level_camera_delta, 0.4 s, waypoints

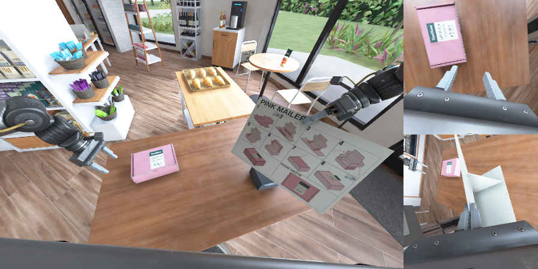R 390 336 378, -68 73 7, 60 50 63, 3. L -391 500 297, 34 94 -3, -7 0 -100, 60. Base. Camera 733, 0 73 68, 100 0 0

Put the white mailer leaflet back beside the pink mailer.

R342496450500462501498 L499500500500500500500 B500500500
